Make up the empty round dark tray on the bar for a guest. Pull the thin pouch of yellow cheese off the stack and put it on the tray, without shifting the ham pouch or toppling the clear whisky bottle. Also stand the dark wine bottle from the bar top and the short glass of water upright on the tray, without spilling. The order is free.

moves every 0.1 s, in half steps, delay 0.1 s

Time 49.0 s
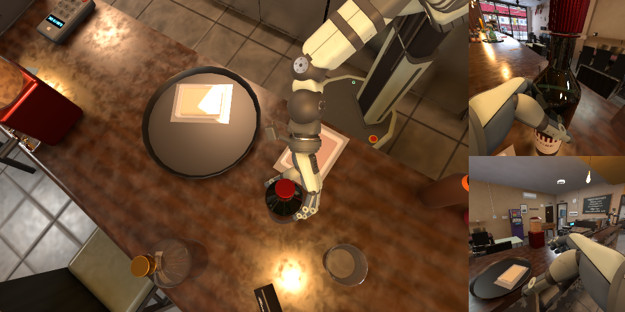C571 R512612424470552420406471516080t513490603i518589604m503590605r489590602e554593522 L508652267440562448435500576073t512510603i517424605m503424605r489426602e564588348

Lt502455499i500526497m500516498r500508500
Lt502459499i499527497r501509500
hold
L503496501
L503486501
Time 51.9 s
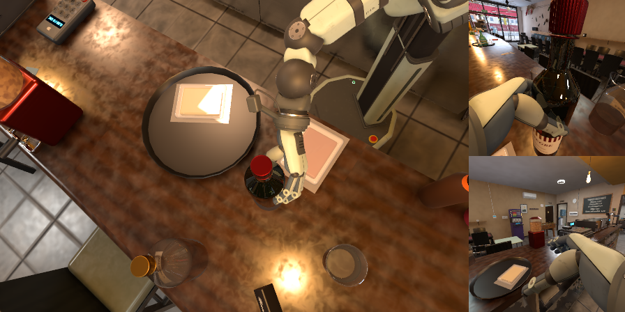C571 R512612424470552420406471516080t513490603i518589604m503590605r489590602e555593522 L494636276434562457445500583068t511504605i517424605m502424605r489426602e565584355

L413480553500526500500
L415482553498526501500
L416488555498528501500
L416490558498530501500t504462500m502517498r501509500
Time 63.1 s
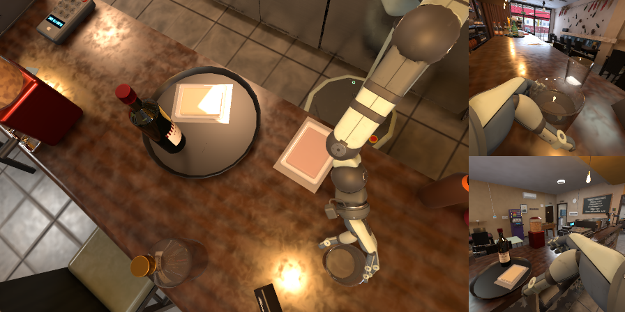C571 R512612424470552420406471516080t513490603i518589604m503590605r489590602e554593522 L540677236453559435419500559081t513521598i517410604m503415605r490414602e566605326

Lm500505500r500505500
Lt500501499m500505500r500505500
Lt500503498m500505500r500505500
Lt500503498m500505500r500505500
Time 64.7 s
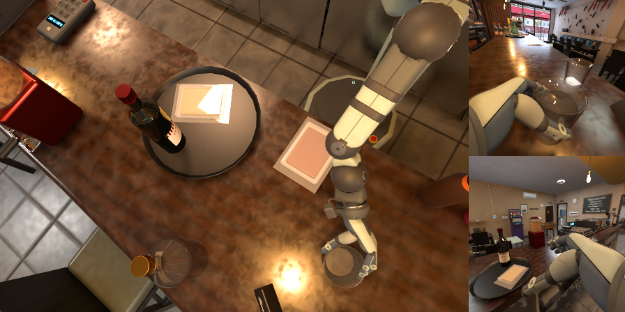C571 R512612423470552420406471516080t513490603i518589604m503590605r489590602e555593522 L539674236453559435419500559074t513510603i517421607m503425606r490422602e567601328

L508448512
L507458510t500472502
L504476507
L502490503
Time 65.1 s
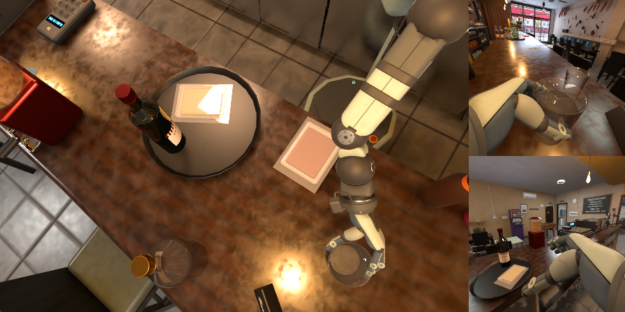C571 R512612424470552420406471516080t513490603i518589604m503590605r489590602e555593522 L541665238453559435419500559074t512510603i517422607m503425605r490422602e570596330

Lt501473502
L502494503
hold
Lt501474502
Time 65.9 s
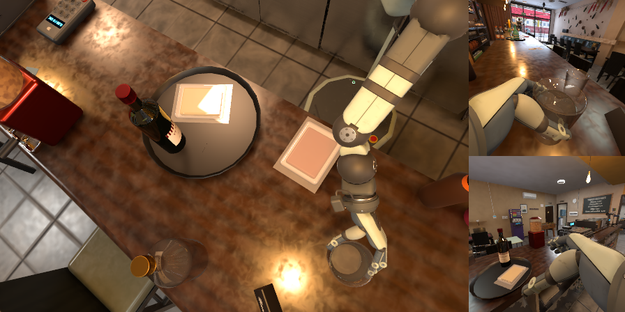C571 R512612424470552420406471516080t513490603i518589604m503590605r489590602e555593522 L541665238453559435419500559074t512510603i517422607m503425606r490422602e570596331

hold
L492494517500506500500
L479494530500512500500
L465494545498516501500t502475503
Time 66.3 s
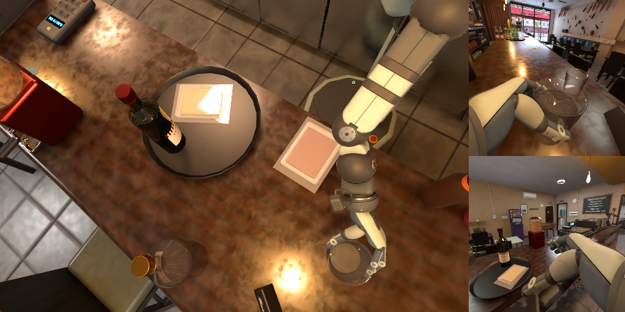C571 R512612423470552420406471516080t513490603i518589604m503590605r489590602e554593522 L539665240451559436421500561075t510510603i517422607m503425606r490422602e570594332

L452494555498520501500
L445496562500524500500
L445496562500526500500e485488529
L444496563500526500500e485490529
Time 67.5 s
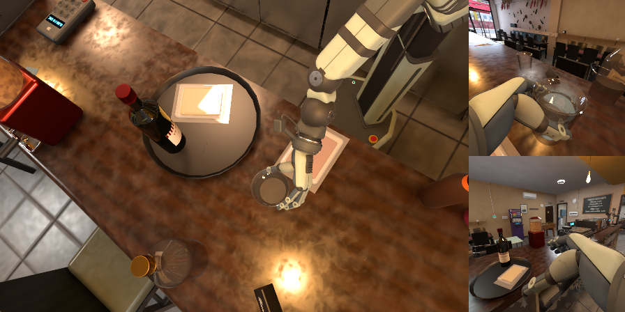C571 R512612424470552420406471516080t513490603i518589604m503590605r489590602e555593522 L499665279425559472465500594075t512510603i517422607m503425606r490422602e565588347

L441498563500526500500
L441496563500526500500
L441496560501526502500
L441498560501526502500
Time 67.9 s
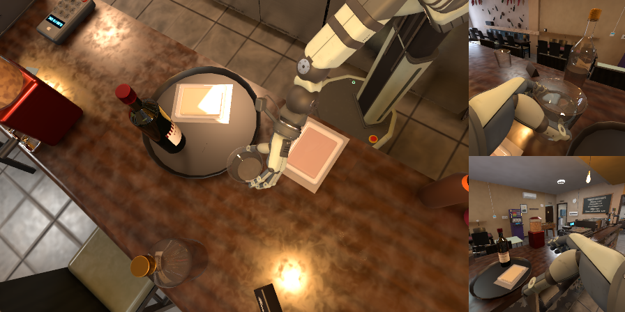C571 R512612424470552420406471516080t513490603i518589604m503590605r489590602e555593522 L485666293421559487484500599075t512510603i517422607m503425606r490422602e562589350

L441498560500524500500
L441498563500526500500
L441498560498526501500
L454508550500520500500
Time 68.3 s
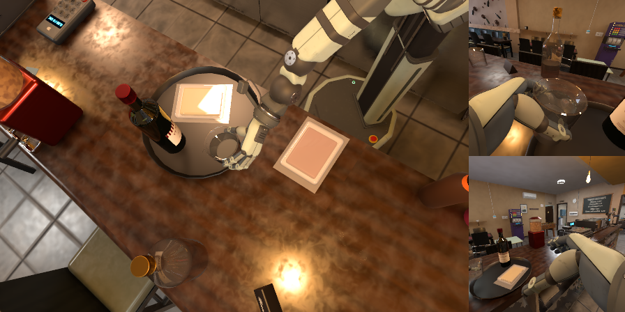C571 R512612424470552420406471516080t513490603i518589604m503590605r489590602e555593522 L472666306419559503503500600075t512510603i517422607m503425606r490422602e558592353

L465518537501516502500e472524509
L483530521501510502500
L497536507
L506532501
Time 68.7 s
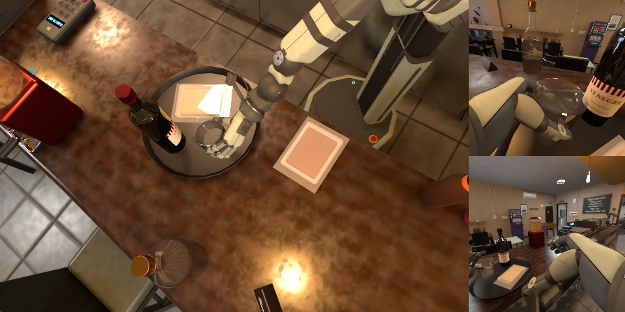C571 R512612424470552420406471516080t513490603i518589604m503590605r489590602e555593522 L464672313420559511513500599074t512510603i517422607m503425606r490422602e553597353

L506522501
L506510501
Li499521501m501513499
hold
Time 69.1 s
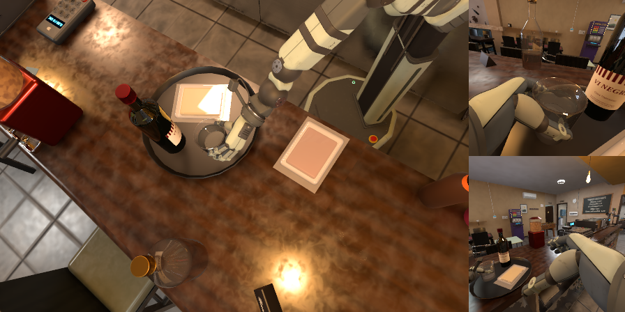C571 R512612424470552420406471516080t513490603i518589604m503590605r489590602e555593522 L465676313420558510513500599074t513510603i517422607m503425606r490422602e551599353

hold
L501502502t503479503i500516501m500510499
Lt499494502i500506501m500503500
Lt499500500i500499500m500499500
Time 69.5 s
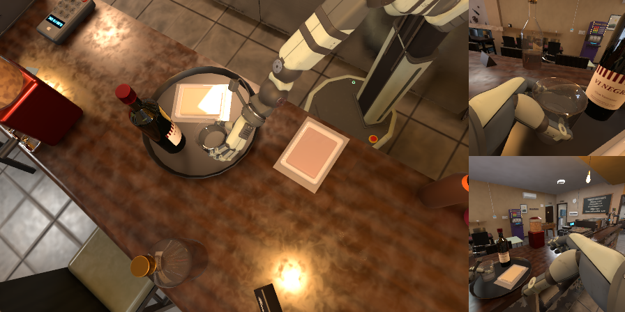C571 R512612424470552420406471516080t513490603i518589604m503590605r489590602e554593522 L465676313420558510513500599075t515511603i517422607m504425606r490422602e551599353

Lt499500500r500499500
Lt500499500m500499500r500498500
Lt501500500i500502501m500499500
Lt501502499i500501500m500497500r500496500
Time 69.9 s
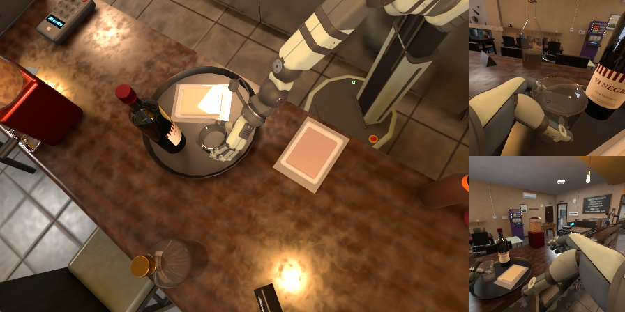C571 R512612424470552420406471516080t513490603i518589604m503590605r489590602e554593522 L465677313420559510513500599080t512513602i517417606m504423606r489420602e551599353

Lt501504499i500494497m500492499r500492500
Lt501505498i500485493m500486498r500489498
L501498502t501507496i500481489m500483495r500486496
Lt500508494i500481488m500485494r500488495
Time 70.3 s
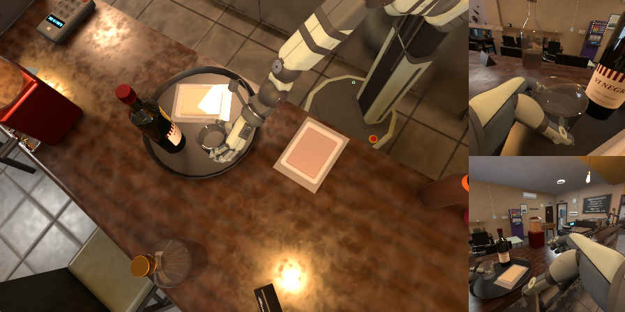C571 R512612424470552420406471516080t513490603i518589604m503590605r489590602e554593522 L465677313420559511513500599081t513518600i517410604m504412605r489411601e551599353

Lm500490494r500490495
Lt499501498i500497497
Lt500498501i500502501
Li500503503
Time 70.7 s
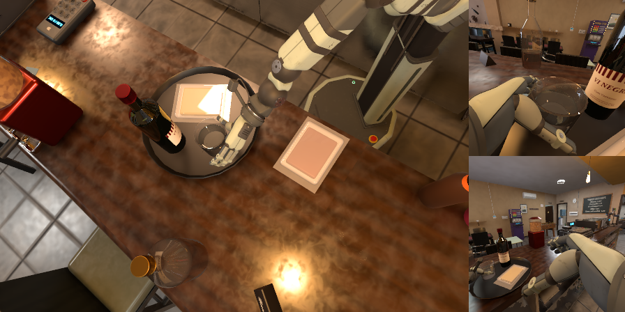C571 R512612424470552420406471516080t513490603i518589604m503590605r489590602e554593522 L464677313420559511513500599081t513524595i517396594m503400599r489399596e551599353

Lt500499501i501503503m500499500
L507498500i501501501m500499499r500499499
L524494496
L544488495t500502499i500498499m500498499r500498498
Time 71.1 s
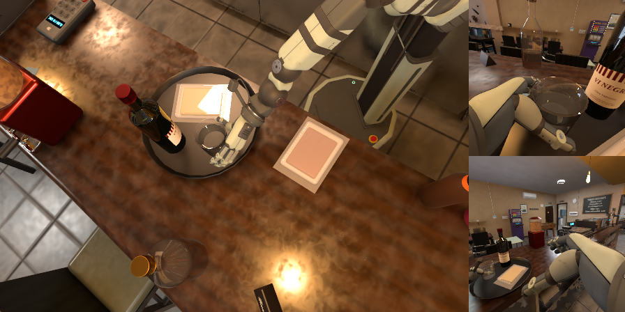C571 R512612424470552420406471516080t513490603i518589604m503590605r489590602e555593522 L465677313420559511513500599081t513522597i518399597m503399598r489398595e552598352

L565480493t500502498m500498499
L581474492m500498499
L585464499t500502499i500499499m500498499r500499499
L580454509t500501499
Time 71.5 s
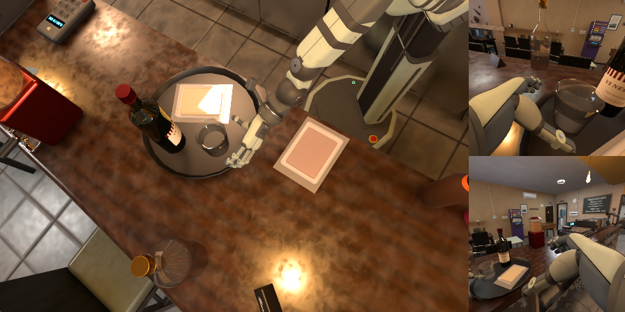C571 R512612424470552420406471516080t513490603i518589604m503590605r489590602e555593522 L480672312420559511513500599081t513524595i518397596m503397597r489397593e563588350

L573444519
L563438526r500499500
L550448525499500498500
L534464519
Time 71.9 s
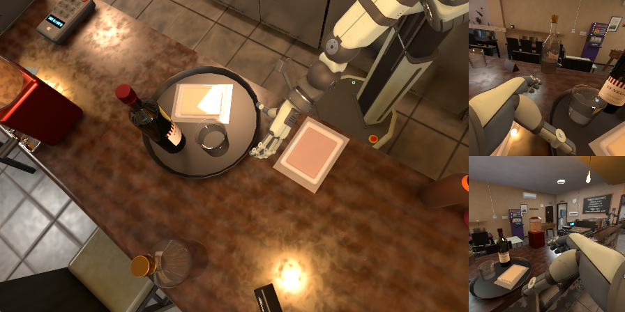C571 R512612424470552420406471516080t513490603i518589604m503590605r489590602e554593522 L495660316420559511513500599081t513525594i518397595m503396596r489395593e578577355

L517482508
hold
hold
hold
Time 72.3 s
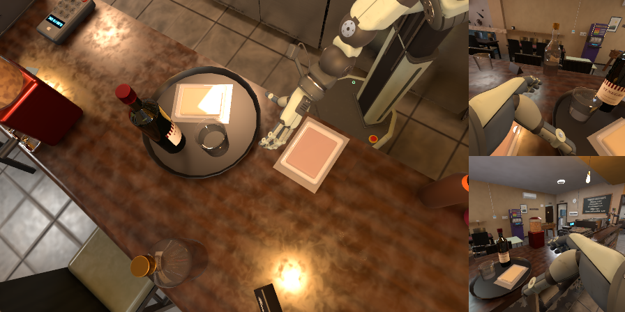C571 R512612424470552420406471516080t513490603i518589604m503590605r489590602e554593522 L498657318420559510513500599081t513525594i518397595m503396596r489395593e581576356

hold
hold
L503498501
L502500499
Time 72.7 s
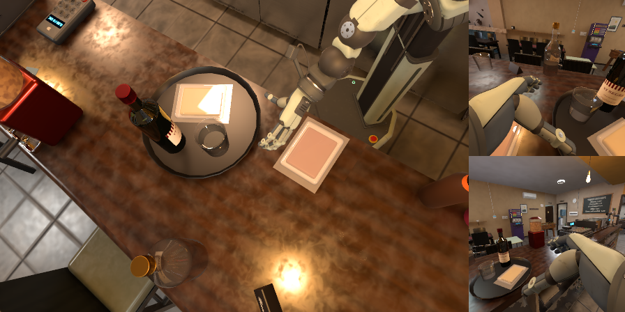C571 R512612424470552420406471516080t513490603i518589604m503590605r489590602e554593522 L498657317420559511513500599081t513525594i518397595m503396596r489395593e581576356

hold
hold
hold
hold
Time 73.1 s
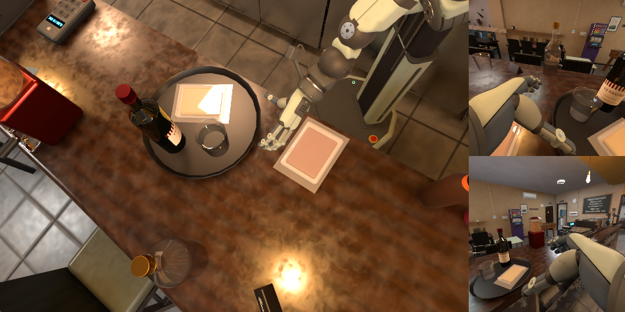C571 R512612424470552420406471516080t513490603i518589604m503590605r489590602e554593522 L498657317420559511513500599081t513525594i518397595m503396596r489395593e580576355

hold
hold
hold
hold
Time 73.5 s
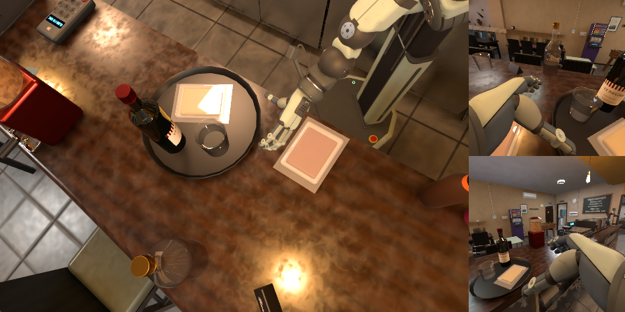C571 R512612424470552420406471516080t513490603i518589604m503590605r489590602e554593522 L498657317420559511513500599081t513525594i518397595m503396596r489395593e580576355

hold
hold
hold
hold
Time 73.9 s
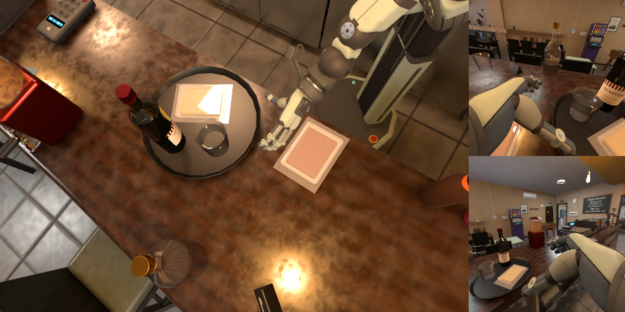C571 R512612424470552420406471516080t513490603i518589604m503590605r489590602e554593522 L498657317420559511513500599081t513525594i518397595m503396596r489395593e580576355

hold
hold
hold
hold
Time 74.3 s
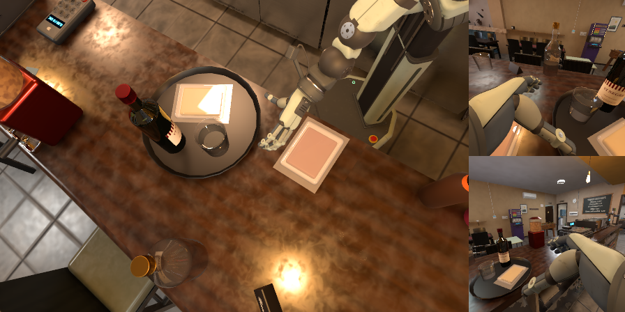C571 R512612424470552420406471516080t513490603i518589604m503590605r489590602e554593522 L498657317420559511513500599081t513525594i518397595m503396596r489395593e580576355

done
